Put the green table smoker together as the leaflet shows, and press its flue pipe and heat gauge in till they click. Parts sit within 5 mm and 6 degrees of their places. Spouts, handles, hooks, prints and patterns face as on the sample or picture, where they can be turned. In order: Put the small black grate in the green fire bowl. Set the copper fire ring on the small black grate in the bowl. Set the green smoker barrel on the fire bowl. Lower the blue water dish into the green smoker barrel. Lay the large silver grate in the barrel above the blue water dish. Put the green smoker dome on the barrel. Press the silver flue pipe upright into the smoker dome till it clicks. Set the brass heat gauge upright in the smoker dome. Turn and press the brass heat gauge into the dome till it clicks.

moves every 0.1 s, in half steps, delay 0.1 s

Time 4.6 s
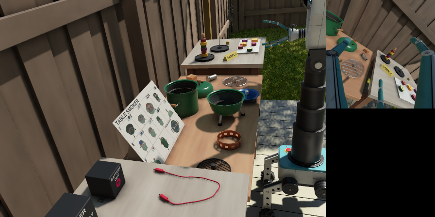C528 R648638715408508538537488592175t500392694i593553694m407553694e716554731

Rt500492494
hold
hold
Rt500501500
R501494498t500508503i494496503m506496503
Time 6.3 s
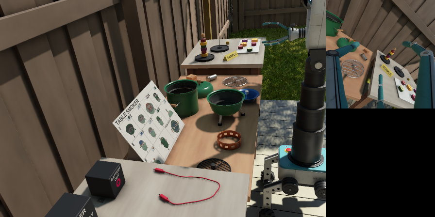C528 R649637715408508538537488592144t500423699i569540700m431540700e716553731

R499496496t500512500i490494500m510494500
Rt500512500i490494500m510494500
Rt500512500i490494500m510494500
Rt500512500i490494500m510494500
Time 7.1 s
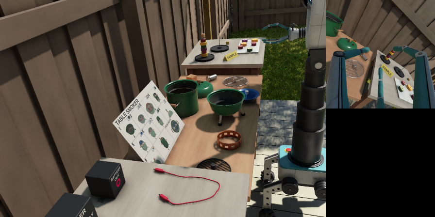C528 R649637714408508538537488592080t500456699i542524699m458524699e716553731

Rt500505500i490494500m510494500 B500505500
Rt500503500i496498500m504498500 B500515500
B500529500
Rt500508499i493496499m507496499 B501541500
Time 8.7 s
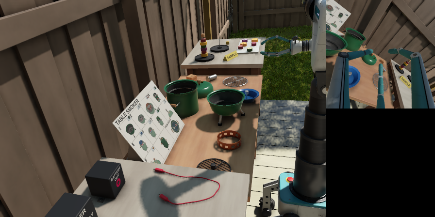C528 R626636651408508538537488592055t500466699i529517699m471517699e694553668

hold
hold
hold
hold
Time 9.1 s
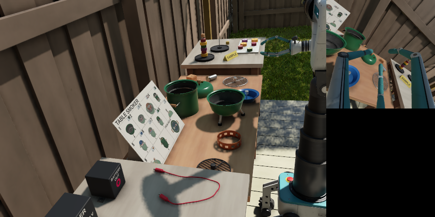C528 R627637653408508538537489592055t500466699i529517699m471517699e694553668

R497496490 B500500500
R496498492
R493506489496498501500
R487516483487496502500
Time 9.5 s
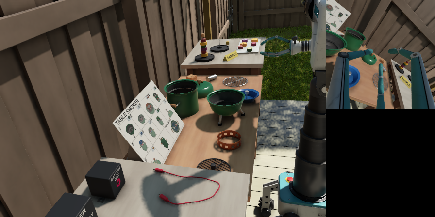C528 R626637652408508538537488592055t500466699i529517699m471517699e694553668

R478528467478492501500
R466540452470490502500
R454552437461486501500
R443560421453482502500
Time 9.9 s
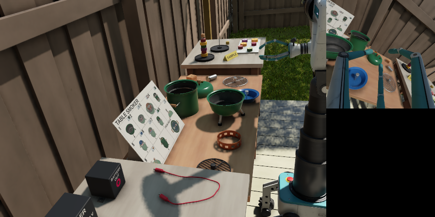C528 R622642647406511533533500594055t500466699i529517699m471517699e694556668

R434568403444478502500
R426570385439474500500
R418570365433470498500
R411568348430464495500
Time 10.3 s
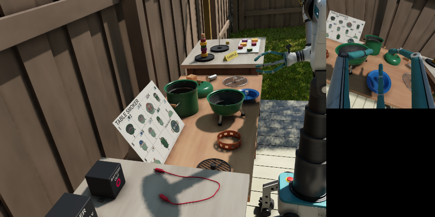C528 R611653631403518517522529593055t500466699i529517699m471517699e694567669

R407564330427460491500e479592495
R407558313426456487500e461596495
R408548298426450482500e444596495
R411538287429446477500
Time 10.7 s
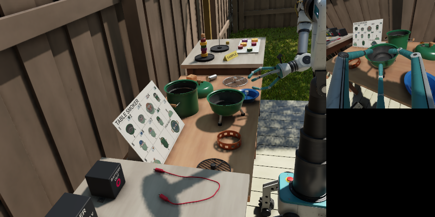C528 R597664602403522488505564577055t500466699i529517699m471517699e692582668

R422530282436444471500
R432524281442442465500
R444518285451440459500
R455514296462440457500
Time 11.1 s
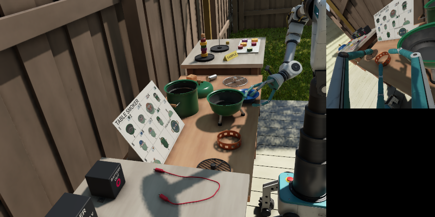C528 R585670565416525452497587550055t500466699i529517699m471517699e680599666

R467514308474440453500e368564477
R476514326487444451500e357552473
R481516347501450449500e348540468
R484518369513456450500e341524463
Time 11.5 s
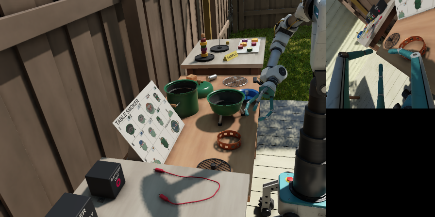C528 R581673534443533425506593536055t500466699i529517699m471518699e661612661

R482520394525464452500e338510460
R480520419533472454500e336494455
R474518442542480460500e341482451
R466514463546490465500e351472448
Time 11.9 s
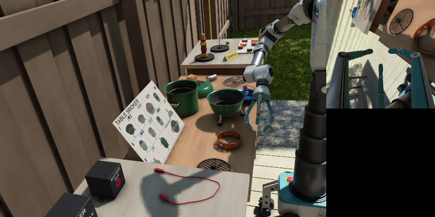C528 R579678517469553421521585549055t500466699i529518699m471518699e637617655

R458510481550498473500e360466445
R450502497552508480500e372458442
R444494508553514487500e381454441
R440484515551518493500e391450441
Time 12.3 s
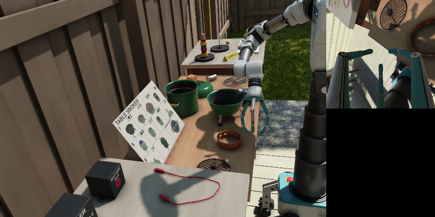C528 R573681515480576438532565569055t500466699i529518699m471518699e614613646

R440478521547522498500e403448443
R441472524544524503500e415448447
R443468523538524507500e426448451
R448464522533522507500e437452455
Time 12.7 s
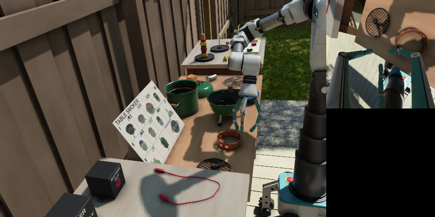C528 R563679520475589461541546579055t500466699i529517699m471518699e598605636

R455464520528520510500e449458459
R462468517523518508500e461464467
R473472512516516508500e471472475
R480478508513512507500
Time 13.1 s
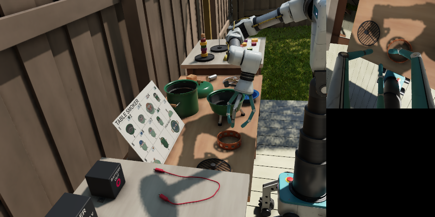C528 R555674525468592478548536580055t500466699i529517699m471518699e588598629

R488486504
hold
hold
hold
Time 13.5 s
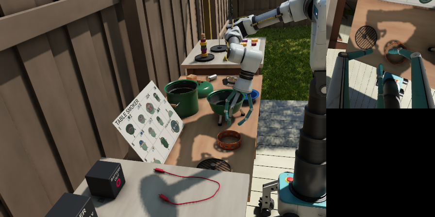C528 R553672526465592483551534579055t500466699i529517699m471517699e586595627

hold
hold
hold
R503500499
hold
hold
R503500497
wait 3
R486508478
R468522457503496499500
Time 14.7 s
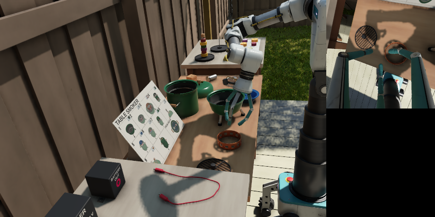C528 R553672526465592483551534579055t500466699i529517699m471517699e586596627

R448536431503494499500
R433548413503492497500
R424554401503490497500
R421558398503490497500
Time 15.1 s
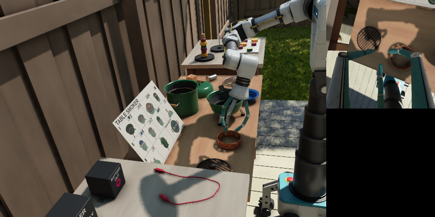C528 R547677518466593483549532581055t500466699i529517699m471517699e582598617

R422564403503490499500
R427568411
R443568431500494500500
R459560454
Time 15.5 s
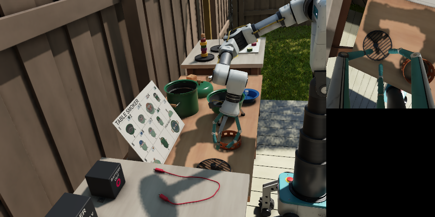C528 R536686504469594483546530584055t500466699i529517699m471517699e577603600

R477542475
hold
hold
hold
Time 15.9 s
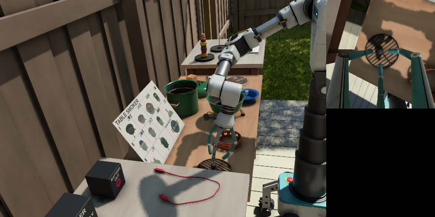C528 R529695497470594483544530585055t500466699i529517699m471517699e577607592

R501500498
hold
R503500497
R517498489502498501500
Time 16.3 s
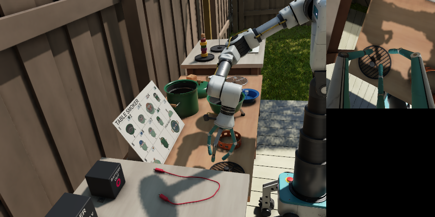C528 R529695497469594482544530585055t500466699i529517699m471517699e577607592

R533498480502494501500
R549496468502490501500
R557498463502488501500
R557498465502490501500
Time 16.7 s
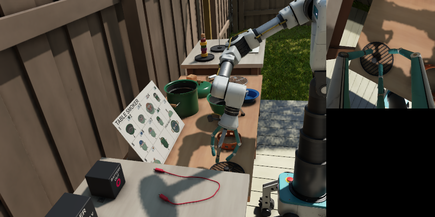C528 R534695494470594482541530586055t500466699i529517699m471517699e577607591

R549498470503492499500
R533498480
hold
R506498494500498500500
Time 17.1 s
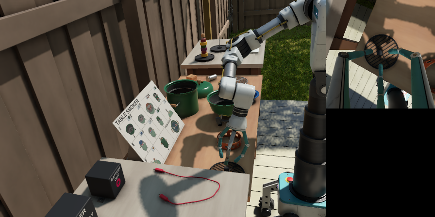C528 R541695490471594482537529588055t500466699i529517699m471517699e577608589

hold
hold
hold
R497514497t500506500i496497500m504497500
R492528493t500511500i491494500m509494500
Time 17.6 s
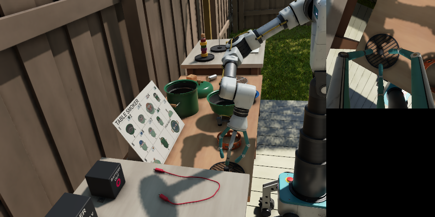C528 R541695489471594481537529588055t500466699i529517699m471517699e577608589

R488540492t500502500i499499500m501499500
R487542489t500508498i489494497m511494497
R489542490t500503500i498499500m502499500
R491538490t500504501i497498501m503498501
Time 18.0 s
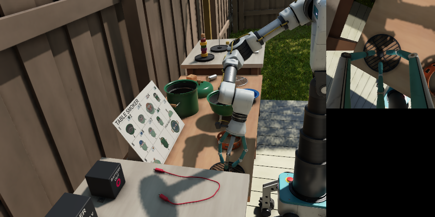C528 R539701488471594481537529588033t500477698i519511698m481511698e578610586

R494526494t500504499i495497499m505497499
Rt500516495i480488493m520488493
Rt500499501i501500501m499500501
Rt500495502i506504503m493504503
